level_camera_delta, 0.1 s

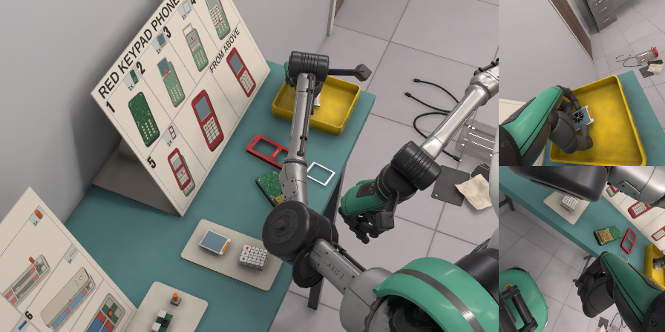R 234 1152 755, 25 96 -12, -86 28 42, 0, tips 21 44 80, 17 48 125, 6 44 74, -10 40 66, -22 38 60. L 149 1156 1094, 1 100 -1, -6 -1 -100, 19, tips 17 -24 106, 17 -70 107, 6 -45 63, -10 -42 56, -22 -41 51. Base. Camera 1164, 2 78 62, 100 -2 0

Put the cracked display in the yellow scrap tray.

R500500500t500500500i499500500m500500500r500500500l500500500 L500509500500500500485t500493498i501505498m500500500r500500500l500500500 B500500500
